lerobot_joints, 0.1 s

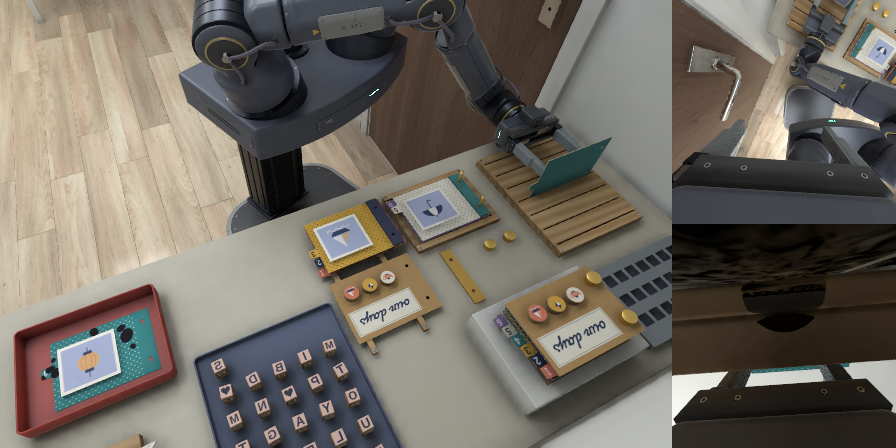R joints -47 95 0 65 -115 90 -37, 573 137 83, 94 -35 3, 35 94 0, 83. L joints 3 -17 10 109 -17 90 7, 273 270 355, 0 0 -100, 0 -100 0, 110. Torso joints 501. Base. Camera 677 -570 668, -41 42 -81, 71 70 1
{"right_j1.pos": -47.1, "right_j2.pos": 95.5, "right_j3.pos": -0.4, "right_j4.pos": 64.6, "right_j5.pos": -115.2, "right_j6.pos": 89.8, "right_j7.pos": -37.1, "right_grip.pos": 75, "left_j1.pos": 3.2, "left_j2.pos": -16.9, "left_j3.pos": 10.5, "left_j4.pos": 108.9, "left_j5.pos": -16.8, "left_j6.pos": 90.2, "left_j7.pos": 7.0, "left_grip.pos": 100, "t1.pos": 501.3, "forward.pos": 0.0, "left.pos": 0.0, "turn_left.pos": 0.0}

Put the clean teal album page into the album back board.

{"right_j1.pos": -47.3, "right_j2.pos": 94.9, "right_j3.pos": -0.4, "right_j4.pos": 64.9, "right_j5.pos": -115.1, "right_j6.pos": 89.8, "right_j7.pos": -37.4, "right_grip.pos": 66, "left_j1.pos": 3.2, "left_j2.pos": -16.9, "left_j3.pos": 10.5, "left_j4.pos": 108.9, "left_j5.pos": -16.8, "left_j6.pos": 90.2, "left_j7.pos": 7.0, "left_grip.pos": 100, "t1.pos": 501.3, "forward.pos": -0.2, "left.pos": 0.0, "turn_left.pos": 0.0}
